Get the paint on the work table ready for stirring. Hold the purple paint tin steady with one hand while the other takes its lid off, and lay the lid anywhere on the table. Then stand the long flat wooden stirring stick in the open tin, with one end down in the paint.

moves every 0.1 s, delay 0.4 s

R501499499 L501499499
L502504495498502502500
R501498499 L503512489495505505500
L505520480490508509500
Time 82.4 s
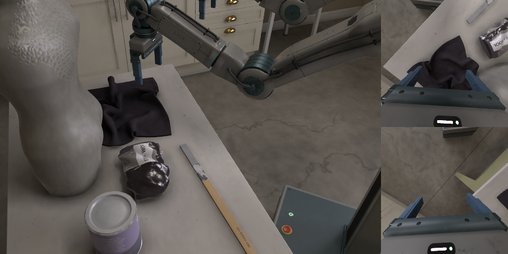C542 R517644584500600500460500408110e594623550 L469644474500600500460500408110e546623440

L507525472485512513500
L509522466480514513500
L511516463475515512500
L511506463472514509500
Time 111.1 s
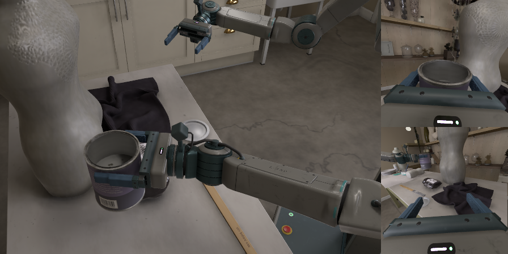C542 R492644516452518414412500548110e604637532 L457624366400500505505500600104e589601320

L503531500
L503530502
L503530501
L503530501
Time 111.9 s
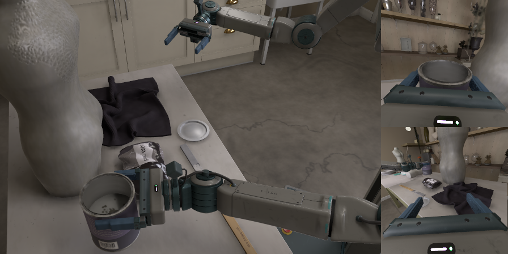C542 R492644516452518414413500548110e604637532 L455643355401500489489499599104e593621332

L503509501
L502505501
hold
L502498501
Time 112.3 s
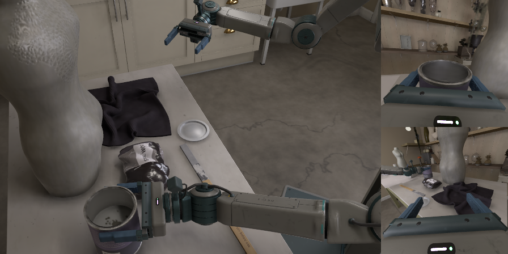C542 R492644516452518414413500548110e604637532 L455654355401500489489499599104e594628338

hold
hold
hold
hold
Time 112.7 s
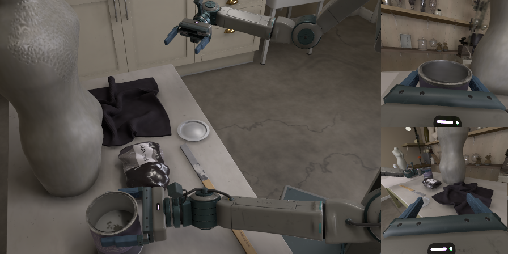C542 R492644516452518414412500548110e604637532 L455658355401500489489499599104e594631340

L502495501
R502499502
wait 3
L502496501
L502499501499500500510
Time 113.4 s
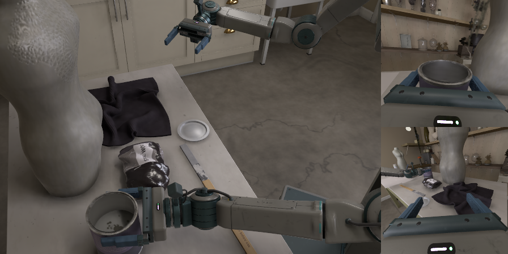C542 R492644516452518414412500548110e604637532 L455658355401500489489499599104e594631340

hold
hold
hold
L502499500500500500500
hold
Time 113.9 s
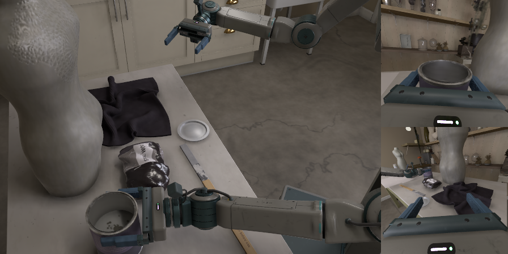C542 R492644516452518414412500548110e604637533 L455658355401500489489500599104e594631341

L503499500
L512495502
L523492504
L535491505
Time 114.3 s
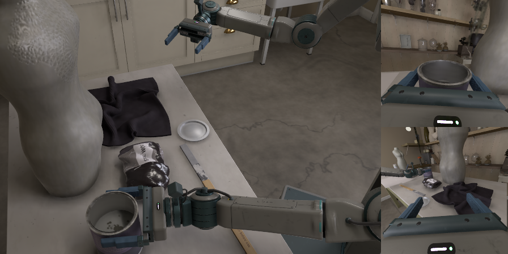C542 R492644516452518414413500548110e604637533 L455658355401500489489500599110e594631341

L542491505
L546492506501499500500
L546493507504497498460
L540497509511493495460
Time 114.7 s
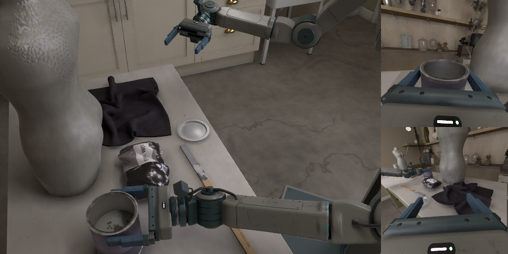C542 R492644516452518414412500548110e604637533 L459657356401500489489500599110e596630339

L533501510517489491460
L526505512522486488500
L521508512524484486460
L519509513525484486470
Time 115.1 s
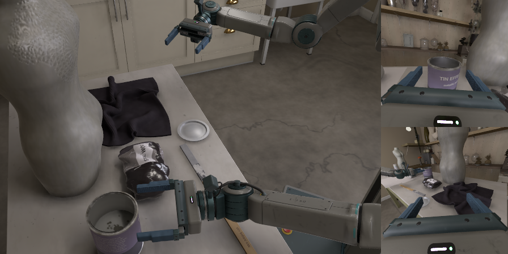C542 R492644516452518414412500548110e604637533 L474655358401502487487497599110e605623330

L519509513525484486500
L520509513525484486500
L520509513525485486500
L520509514525485486500
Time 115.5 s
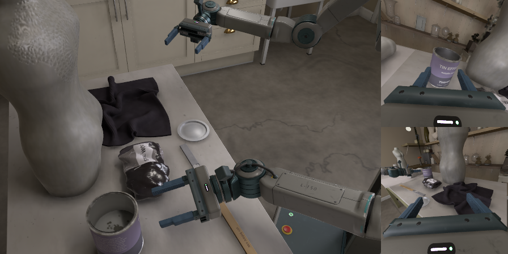C542 R492644516452518414412500548110e603637533 L483657361406521474469475592057e608621328

L520508515526484486500
L520508515525484486500
L520508515525484485500
L520508516525484486500
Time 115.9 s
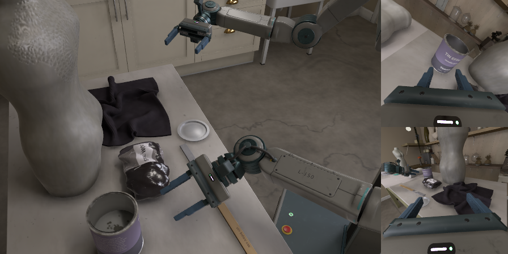C542 R492644516452518414412500548110e603637533 L490661365417545467447457574055e606622329

L520507517525484486500
L520506517525484486500
L520506517525484486500
L521506517525484486500
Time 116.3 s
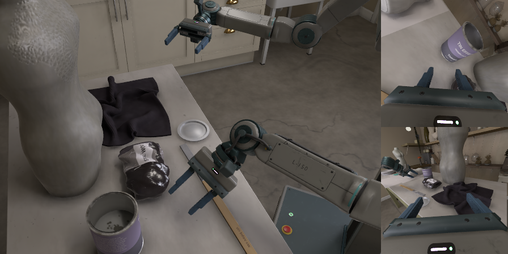C542 R492644516452518414413500548110e604637533 L496664371433568470427450547055e602620328

L521506518526484486500
L521505519526485486500
L520505519526485486500
L520504519525485486500
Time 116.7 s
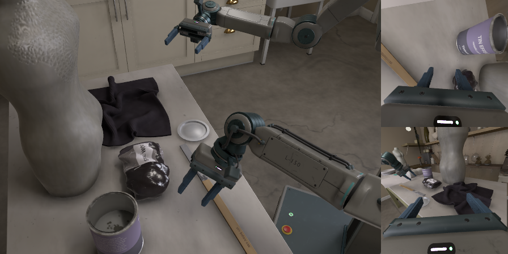C542 R492644516452518414413500548110e604637533 L503667376451585482413453516055e597615326

L519504519525484486500
L518503517523485487500
L516502516521487488500
L514501514518489490500
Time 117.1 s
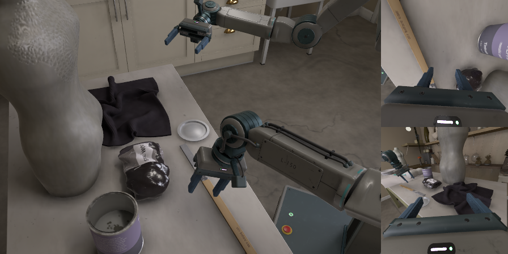C542 R492644516452518414412500548110e604637533 L509670383468595502406468487055e593605321

L511500512515491492500
L507499507510494495500
hold
hold
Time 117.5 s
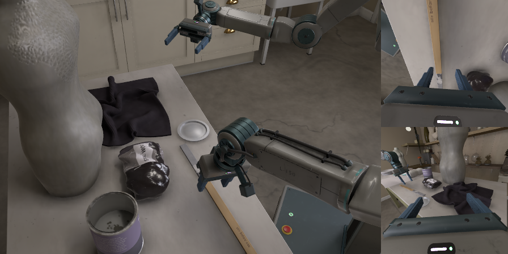C542 R492644516452518414412500548110e604637533 L515671389481595523407490465055e591596317

hold
hold
hold
hold
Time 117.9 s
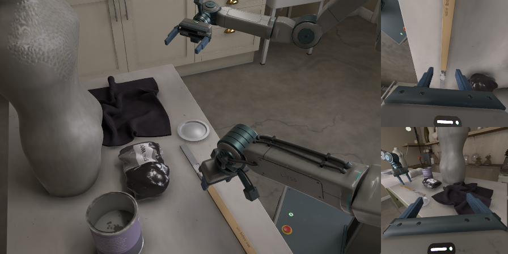C542 R492644516452518414412500548110e604637533 L517672391485593532409500458055e590593316

L502499500
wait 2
L501509502
L501520504
L501529506500499500500
L501531506
L501526505
L502518503
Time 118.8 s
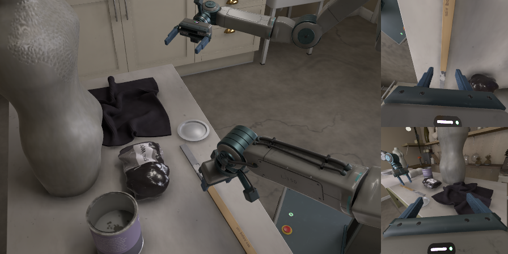C542 R492644516452518414412500548110e604637533 L517674391485593533409500458055e591594316

L502509501
hold
L501500500
L501500500500500500460
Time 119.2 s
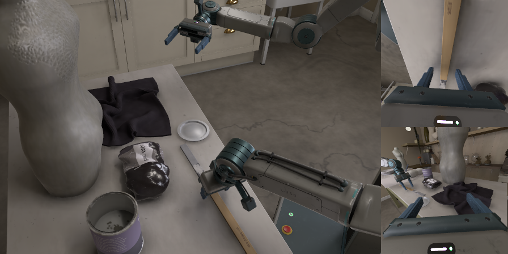C542 R492644516452518414413500548110e604637533 L517684393485593533410500457055e598612324

L501500500500500500460
L501500500500500500460
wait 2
L501500501500500500472
L501500501
